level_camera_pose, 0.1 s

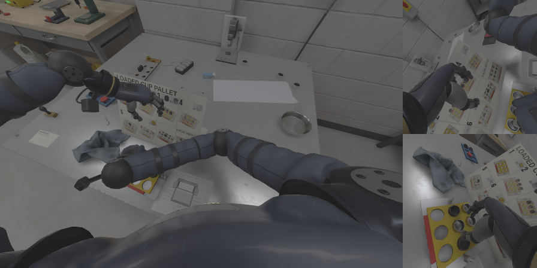R -258 528 179, -1 100 0, -38 0 93, 45, tips 15 17 125, 23 77 126, 7 77 126, -10 40 66, -21 40 59. L -186 377 306, 0 100 0, -92 0 -40, 54, tips 15 -12 125, 24 -81 126, 6 -82 126, -10 -40 66, -21 -39 60. Base. Camera 1356, 0 86 51, 100 0 0
R436632295499600500462500593045t500500500i500500500m500500500r500500500l500500500 L454594326500600500408500460054t500500500i500500500m500500500r500500500l500500500 B500500500

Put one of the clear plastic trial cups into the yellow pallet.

R438619296500600500462500592045 L447585334500600500413500450054r500500499
